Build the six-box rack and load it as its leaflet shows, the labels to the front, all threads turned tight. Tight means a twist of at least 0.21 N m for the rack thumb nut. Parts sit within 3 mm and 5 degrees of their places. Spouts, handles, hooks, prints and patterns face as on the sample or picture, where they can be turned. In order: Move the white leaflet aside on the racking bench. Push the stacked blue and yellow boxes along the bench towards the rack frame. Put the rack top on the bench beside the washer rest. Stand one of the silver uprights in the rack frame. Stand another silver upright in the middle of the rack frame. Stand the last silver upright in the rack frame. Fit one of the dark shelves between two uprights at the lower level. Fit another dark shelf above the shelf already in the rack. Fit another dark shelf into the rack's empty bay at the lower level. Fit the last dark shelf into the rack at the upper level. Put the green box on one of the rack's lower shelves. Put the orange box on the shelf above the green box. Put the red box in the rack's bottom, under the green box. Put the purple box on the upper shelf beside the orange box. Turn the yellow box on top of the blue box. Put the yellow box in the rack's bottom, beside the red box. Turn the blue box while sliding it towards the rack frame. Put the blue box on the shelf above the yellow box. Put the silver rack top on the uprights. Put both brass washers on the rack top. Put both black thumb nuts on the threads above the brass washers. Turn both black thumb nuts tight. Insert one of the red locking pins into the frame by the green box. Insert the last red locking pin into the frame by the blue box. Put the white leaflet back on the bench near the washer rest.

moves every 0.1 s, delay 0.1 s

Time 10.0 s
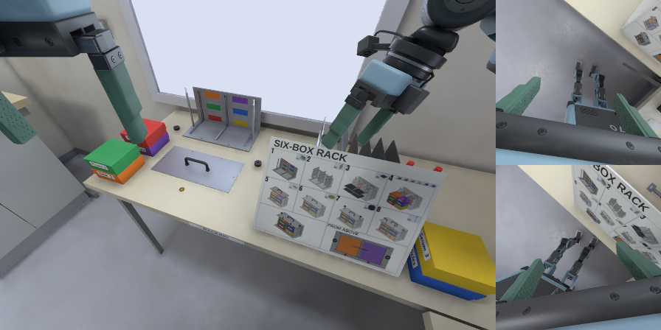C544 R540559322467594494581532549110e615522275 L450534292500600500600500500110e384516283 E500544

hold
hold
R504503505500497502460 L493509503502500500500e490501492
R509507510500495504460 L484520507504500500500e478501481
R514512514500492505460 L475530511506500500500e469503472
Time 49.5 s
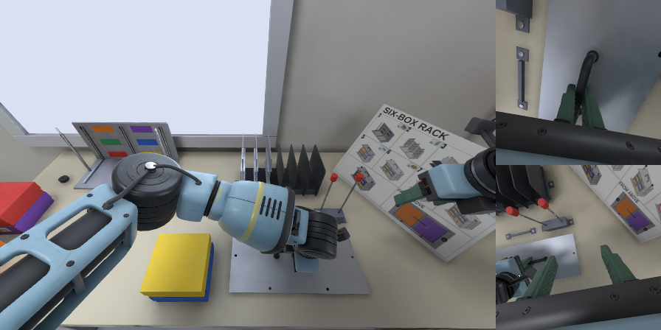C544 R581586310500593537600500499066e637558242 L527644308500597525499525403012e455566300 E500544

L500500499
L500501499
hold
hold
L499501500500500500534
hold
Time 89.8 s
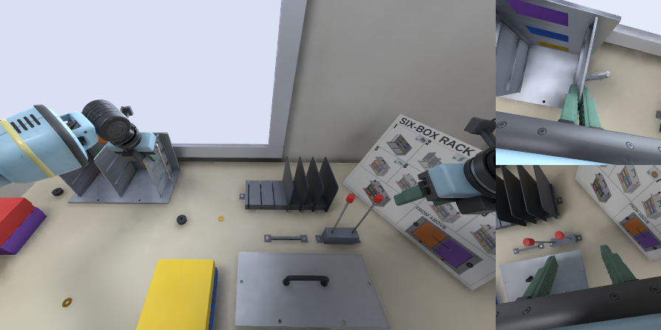C544 R581586310500593537600500499066e637558242 L417611370501590543600500499020e374559283 E500544

L499500499500501500500
R499499500500500500460 L499498499
R494498504500500500460 L500489496
R487497509499500500466 L500478492501500500500
R480496514 L499470481
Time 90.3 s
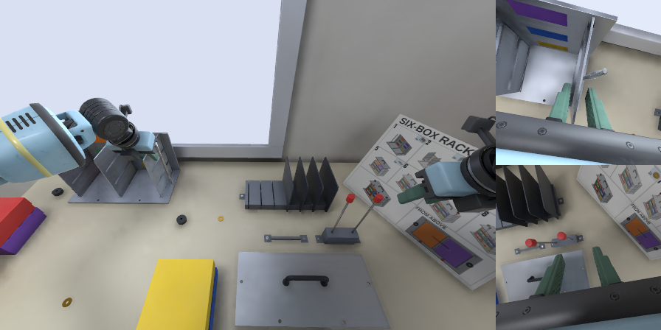C544 R578586312500593537600500499029e635561247 L417606368501590543600500498024e373557281 E500544

R474495517499500500500 L499468470
R469496519498500500500e477508544 L499470460e479486477
R467498521498500500500e477497542 L499475455e478487474
R467500522498500499500e477491538 L499478452e480489473
R467502521498500500500e477488534 L500479452
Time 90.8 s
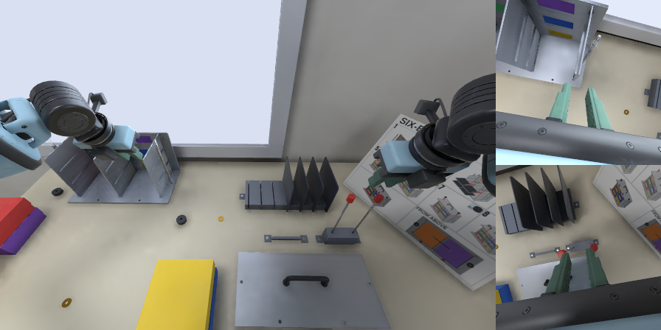C544 R562584322500594533600500499024e623564269 L416591347501590544600500498024e362551269 E500544

R468504521498500500500e478487529 L500478452
R468508521e476493527 L500479451
R469509521499500500500e474499525 L500477452
R470514520498500500500 L500480452
R470516520 L500478452
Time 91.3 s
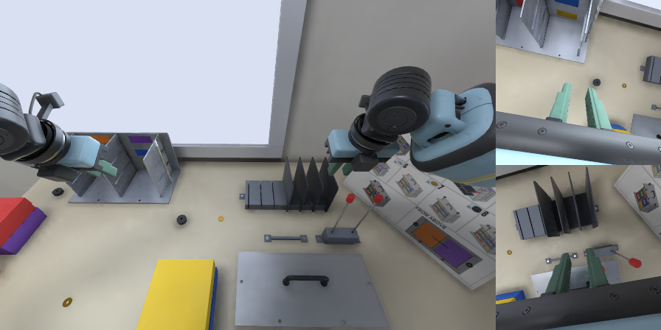C544 R545589334501595530600500499024e610561284 L416580321501590544600500498024e354547254 E500544

R470518519499500501500 L498479455498500499500
R472520517498500501500 L489483473497500499500
R474521517 L480491493496500500500
R475520517499500500500 L481513506496499501500
R478518515499500500500 L488532509497499500500
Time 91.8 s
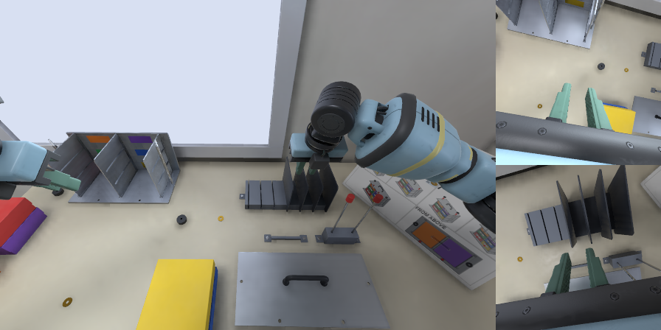C543 R530600344500596527600500498024e595566293 L410575310501592540600500499024e350546244 E500544

R483514511 L495534506498500500500
R488510507500500500500 L499526501
R494504504 L500514499
R499501501 L500504500
hold
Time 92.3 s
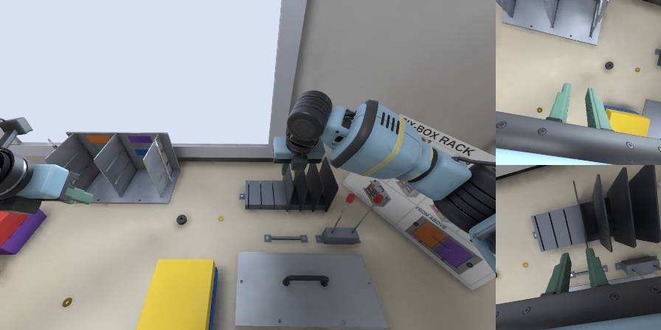C544 R525604348501597526600500498024e589568295 L408587311501592538600500499024e350548242 E500544

hold
R503507509
R505515519
R507521527499500501500
R508524530e494504502
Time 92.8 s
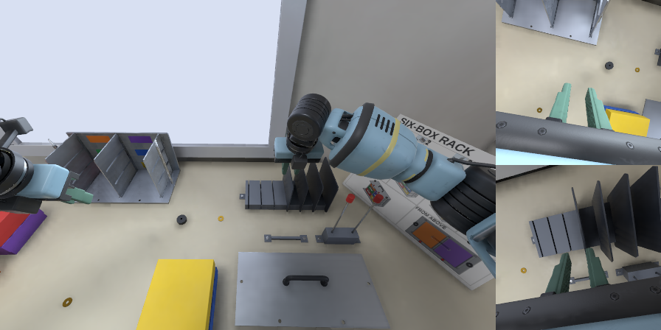C544 R527610355500597526600500498024e588570296 L408587311501592538600500499024e350548242 E500544

R507525523500501500500
R504523512
R501521504
R500520501
R500512501
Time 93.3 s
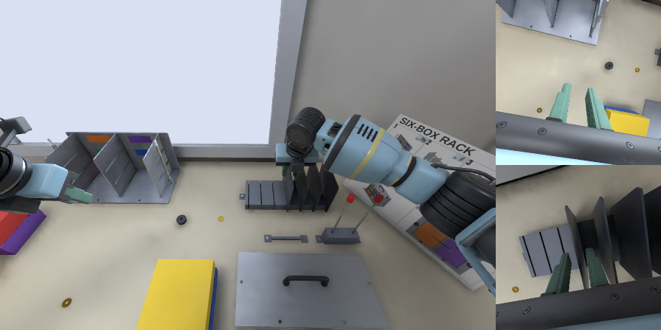C544 R529622361500597525600500498024e586574295 L409586311501592538600500499024e350548242 E500544

R500504500
hold
R500500499500500501476
hold
R500500500500500500500
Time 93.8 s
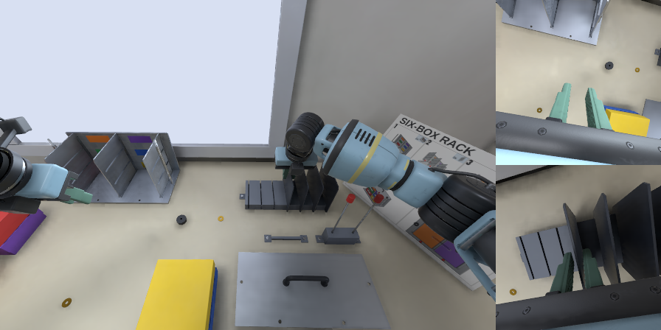C544 R529623361500597526600501498003e586574295 L408586311501592538600500499024e350548242 E500544

hold
hold
hold
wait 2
R500489501
R500479501
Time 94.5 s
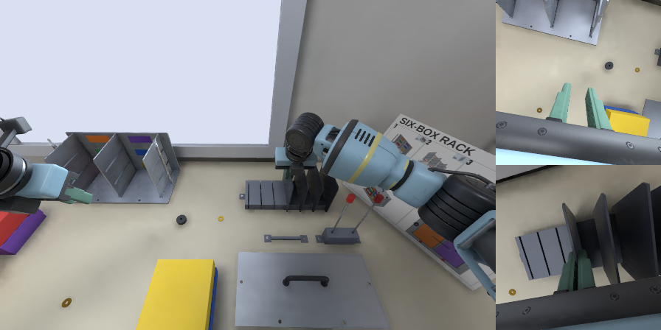C544 R529623361500597525600500498003e586574295 L408586311501592538600500499024e350548242 E500544

R500473500
R500474496501500500500
R500475485e511489499
R500479474e515492496
R501484472e514496495
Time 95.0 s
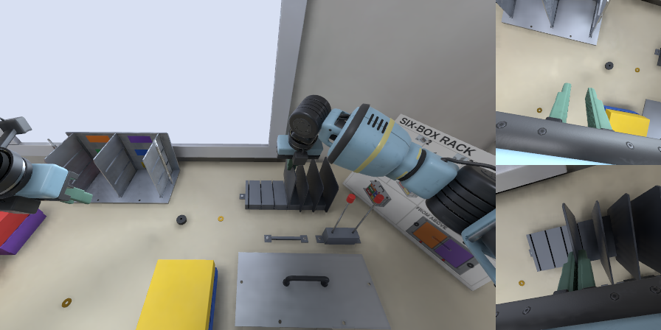C544 R529609356500596527600501498003e590568295 L409586311501592538600500499024e350548242 E500544

R501488476e511498495
R501494486
hold
L500501500499500500500
hold
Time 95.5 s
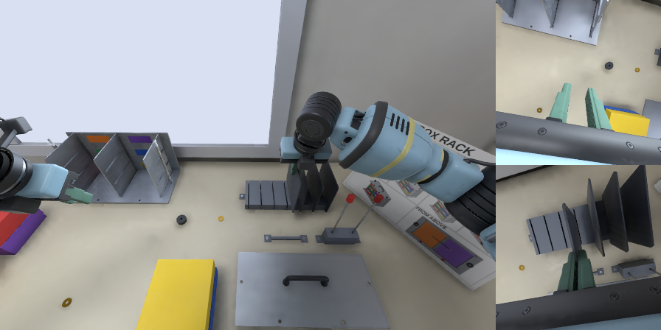C544 R529605349500596526600501498003e593568294 L408586311501592538600500499024e350548242 E500544

hold
hold
B500501500
B499503500
R499499500 B499505500
B499507500
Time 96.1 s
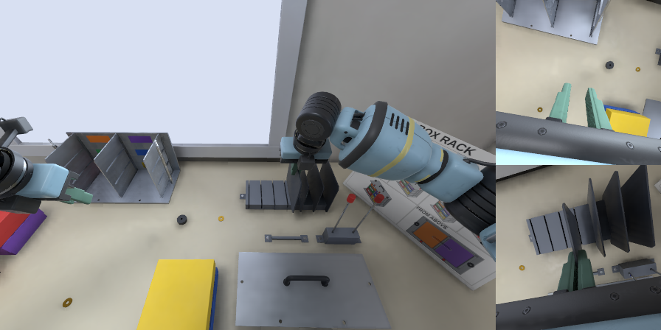C544 R529605349500596526600501498003e593568294 L408586311501593538600500499024e350548242 E500544

B498509500
R500500500 B498511500
B497513500
B497515500
B497516500
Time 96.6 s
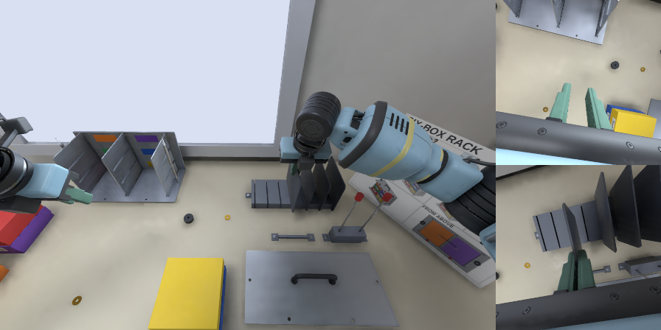C544 R529605349500596526600501498003e593568294 L408586311501593538600500499024e350548242 E500544

B497518500
B496520500
B495522501
B495524501
B495525500
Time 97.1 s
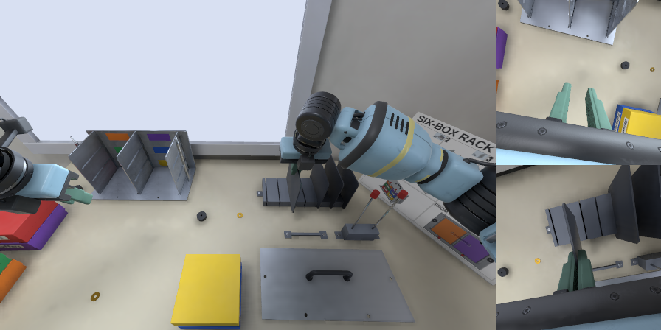C544 R529605349500596526600501498003e593568294 L408586311501593538600500499024e350548242 E500544

B495527500
B495528500
B494530500
B494531500
B494533501
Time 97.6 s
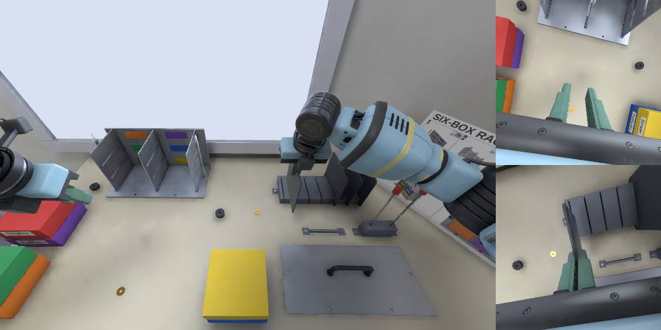C544 R529605349500596526600501498003e593568294 L408586311501593538600500499024e350548242 E500544

B493533501
B493534500
B493536500
B493537500
B493537500
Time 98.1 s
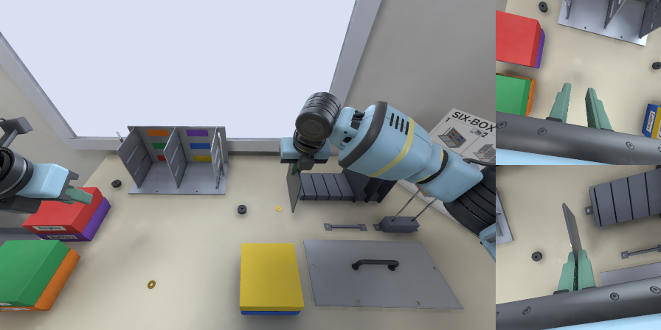C544 R529605349500596526600501498003e593568294 L408586311501593538600500499024e350548242 E500544

B493538500
B492539501
B492540501
B492540500
B492540500
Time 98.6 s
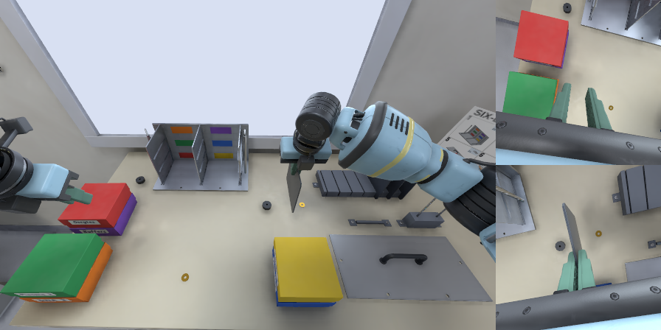C543 R529605349500596526600501498003e593568294 L409586311501593538600500499024e350548242 E500544

B492540500
B492540501
B492541501
B492541500
B492541500
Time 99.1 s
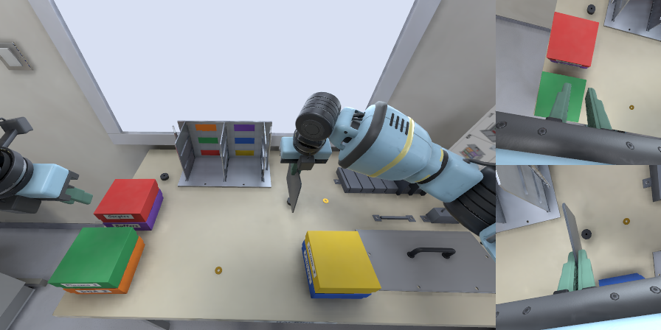C544 R529605349500596526600501498003e593568294 L408586311501593538600500499024e350548242 E500544

B492540500
B492540501
B493539501
B493539500
B492539500
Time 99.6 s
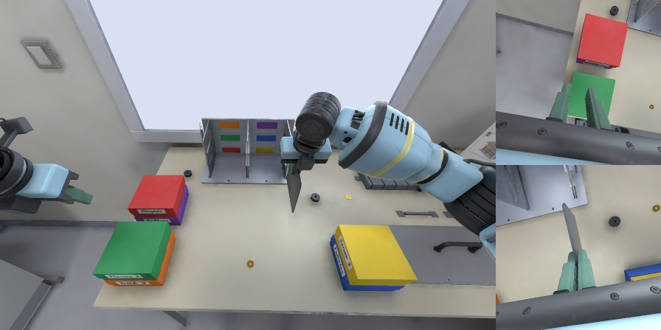C544 R529605349500596526600501498003e593568294 L409586311501593538600500499024e350548242 E500544

B492538500
B493537500
B493536500
B493535501
B493534501
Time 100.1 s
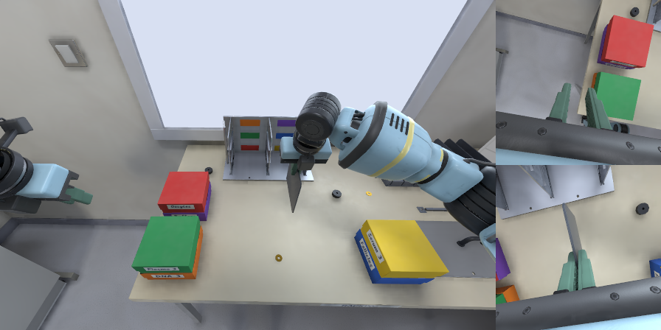C544 R529605349500596526600501498003e593568294 L409587311501593538600500499024e350548242 E500544

B494532500
B494531500
B494530500
B495529500
B495527500
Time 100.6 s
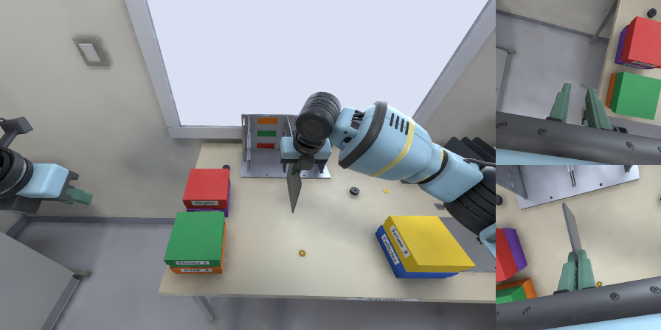C544 R529605349500596526600501498003e593568294 L409586311501593538600500499024e350548242 E500544

B495526501
B495524501
B495523500
B496521500
B497519500
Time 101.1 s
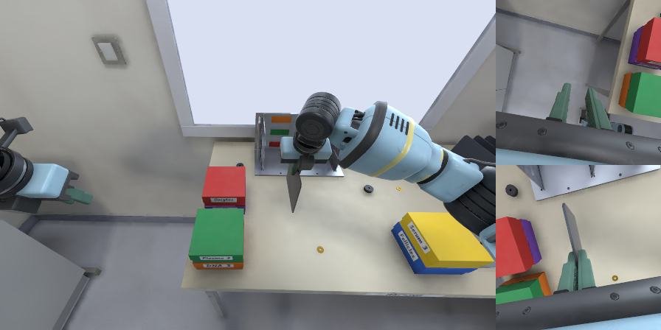C543 R529605349500596526600501498003e593568294 L409587311501593538600500499024e350548242 E500544

B497517500
B497515500
B497513500
B498511500
B498509500
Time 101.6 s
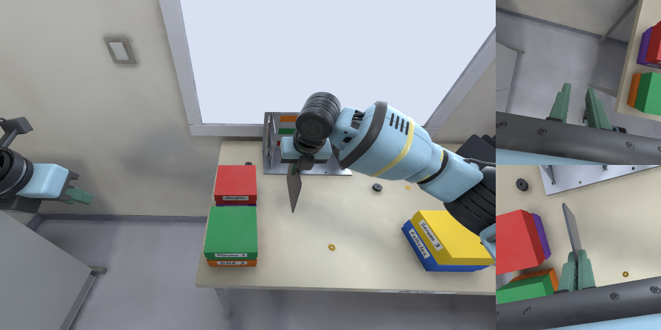C543 R529605349500596526600501498003e593568294 L409586311501593538600500499024e350548242 E500544

B498507500
B499506500
hold
B500502500
hold
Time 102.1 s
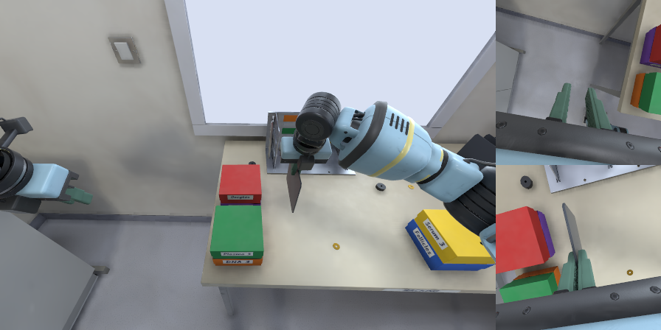C544 R529605349500596526600501498003e593568294 L409587311501593538600500499024e350548242 E500544

hold
hold
R505502501503497497500
R511505502506494493500
R516508503509490490500
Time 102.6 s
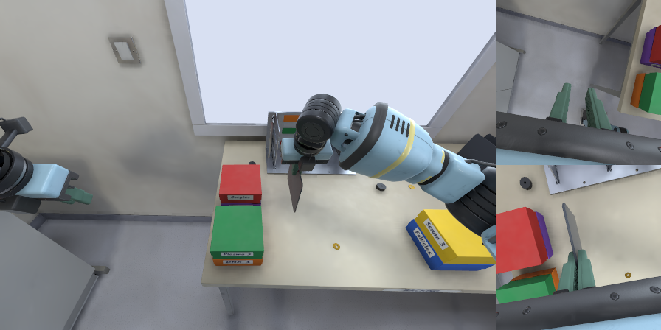C544 R531607349504595531600496502003e594568293 L409587311501593538600500499024e350548242 E500544

R518509504512488489500
R521511505513487487500
R521511505513487486500
R520510505513487487500
R520509505513487487500
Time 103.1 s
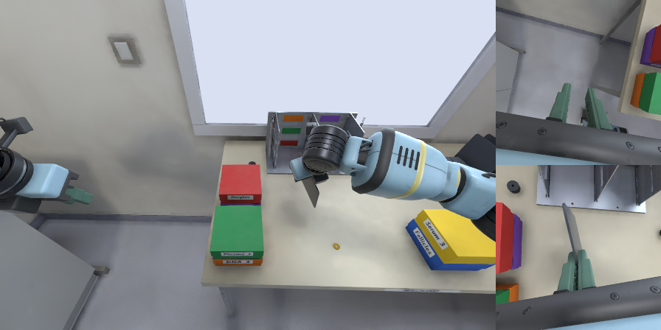C544 R542612352515583554593469521003e603569288 L409586311501593538600500499024e350548242 E500544

R520509505513487487500
R520510505513487486500
R520510504513487486500
R519509504513487487500
R519509504513487487500e517500485
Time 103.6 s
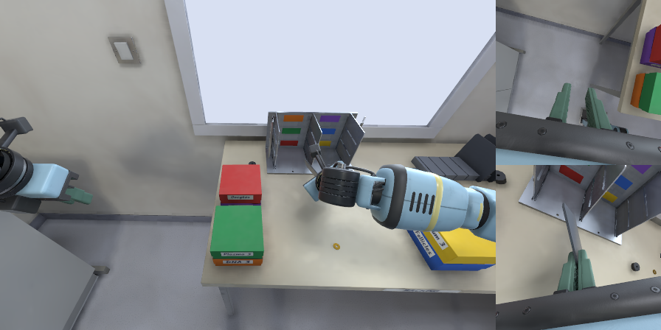C544 R553618354518562576574441531003e612571280 L409586311501593538600500499024e350548242 E500544

R519509504513487486500
R518508505514487486500
R518508505514487487500
R518508504513487487500
R518508503513486486500
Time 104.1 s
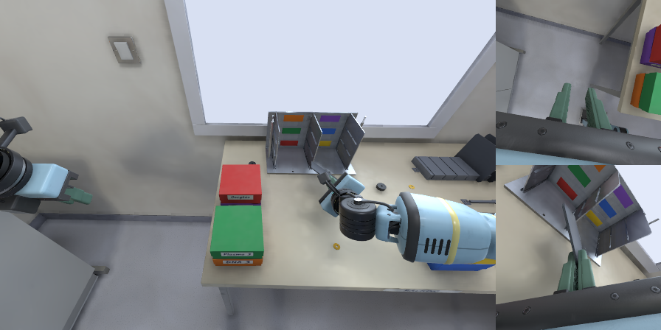C544 R563622356509538592548417529003e620572271 L409586311501593538600500499024e350548242 E500544

R517508503514487486500
R517509503514487487500
R516508502514487487500
R517508502514487486500
R516508502513487486500e503502493
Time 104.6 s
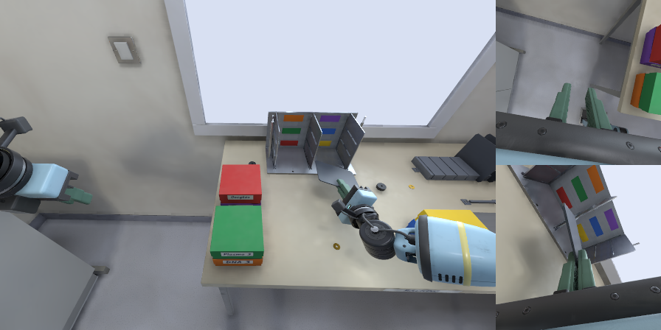C544 R572628357492513599518403514003e624575263 L408586311501593538600500499024e350548242 E500544

R515508501512488487500e501502496
R511505501510490490500e500503498
R507506500507492493500e499504500
R504502500505496496500
hold
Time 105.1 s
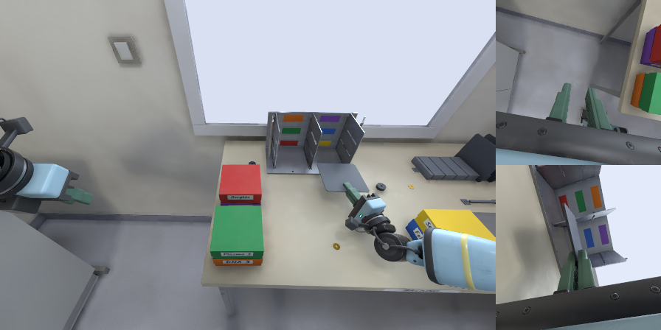C544 R577631358476501597500400501003e624577262 L408586311501593538600500499024e350548242 E500544

hold
hold
hold
R500499509
R500499518
R500499521
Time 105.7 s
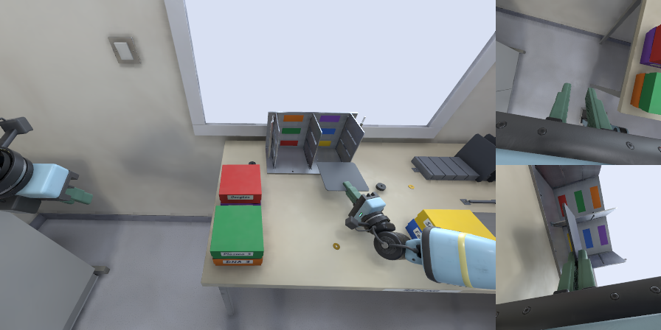C544 R578631362476500597500400500003e623577264 L408586311501593538600500499024e350548242 E500544

R501500520500501500500
R501499520
R500499521
R500499526
R500500533e482503520
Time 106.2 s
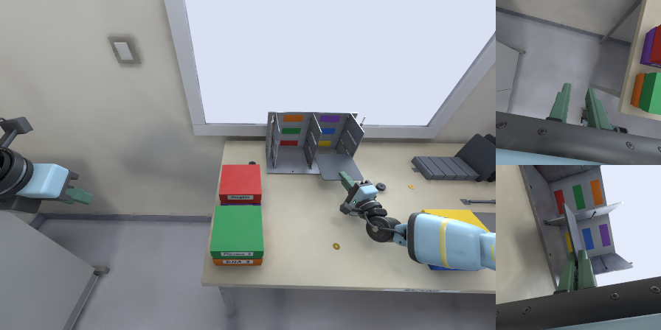C544 R578631374477500597500400500003e617579270 L408586311501593538600500499024e350548242 E500544

R500500537e477503523
R499501538e474505523
R499500537
R499502534500499500500
R499500527
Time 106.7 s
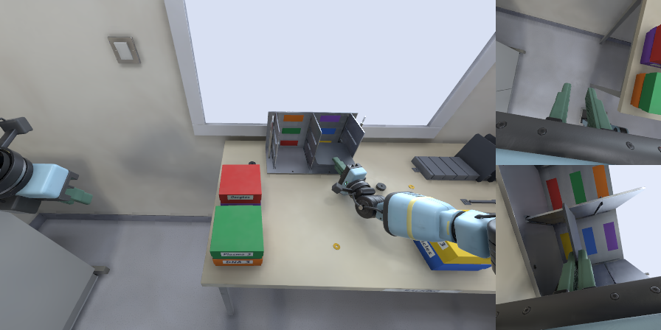C544 R579632393478500597500400500003e603582282 L408586311501593538600500499024e350548242 E500544

R498500519
R498501514
R498501511
R498500506
hold
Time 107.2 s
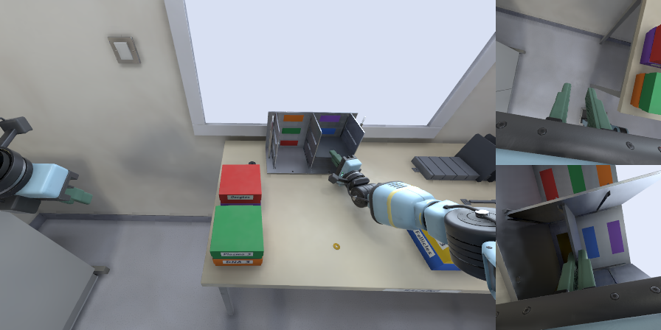C543 R579632401478500598500400500003e595585286 L408586311501593538600500499024e350548242 E500544

hold
hold
R498500498
R500501496500500500500
R500501496
R501500497500500500517
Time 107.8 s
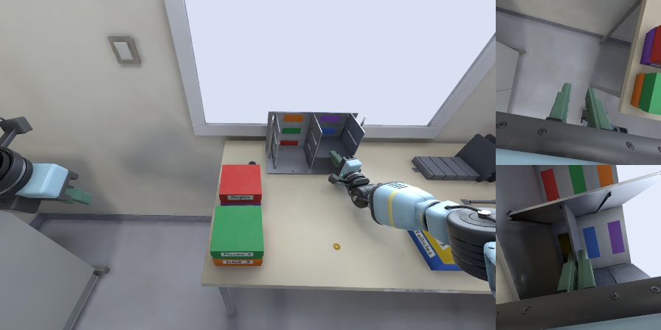C544 R579632400478501598500400501003e596584285 L409586311501593538600500499024e350548242 E500544

hold
R500500500
hold
R500501498
R500500491
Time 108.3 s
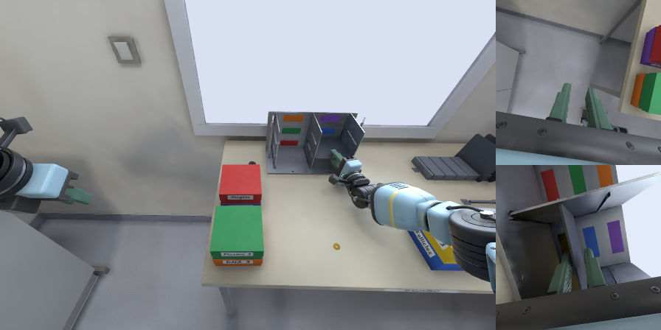C544 R579632399478501598500400501020e597584285 L408586311501593538600500499024e350548242 E500544

R500499482500500501504
R505498472497502504500
R512496465494505507500e539485476
R520491470491509511500
R526487481487513516500
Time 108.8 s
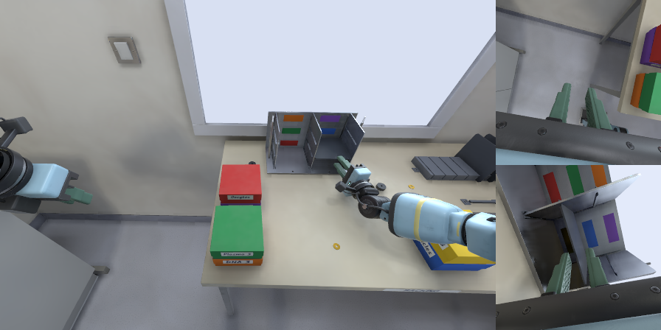C543 R584630385486507599511401508024e613578275 L408586311501593538600500499024e350548242 E500544

R528486487484515519500
R529485487484516519500
R529486486484516519500e519471488
R529487486484515519500e516469489
R529487485484516519500e514469489
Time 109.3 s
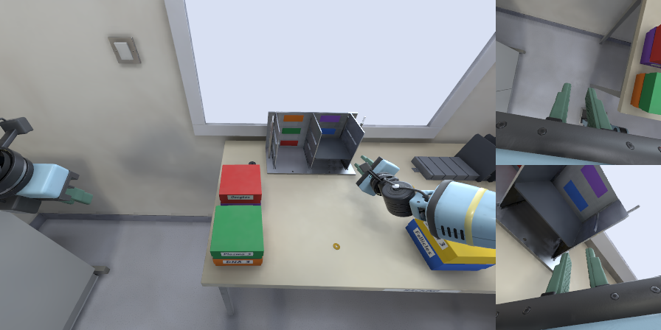C544 R599622378506534594549417526024e625565267 L408587311501593538600500499024e350548242 E500544

R528487484483516520500
R527488484483516519500
R526487485484516519500
R525488484484515519500
R524487484484515519500
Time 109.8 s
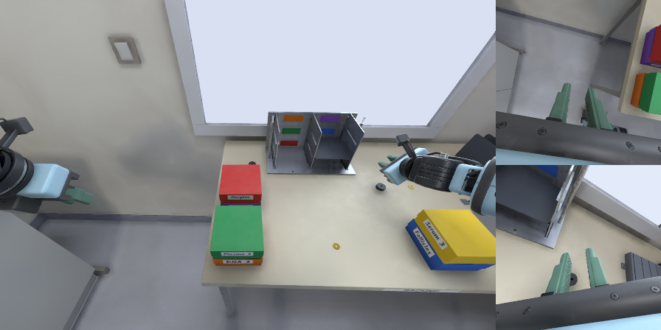C544 R614615369514563577582449527024e630550260 L409587311501593538600500499024e350548242 E500544

R524486484484516519500
R523486483484516519500
R523486483484516519500
R522485483484515519500
R518487486486513517500
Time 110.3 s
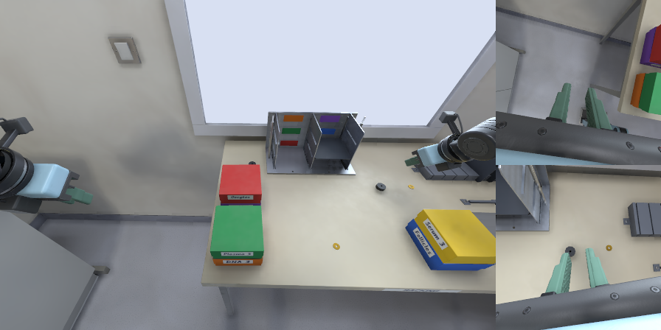C544 R627607360507585552599487509024e632544257 L409587311501593538600500499024e350548242 E500544

R513490490490510513500
R507494494494506508500
hold
hold
hold
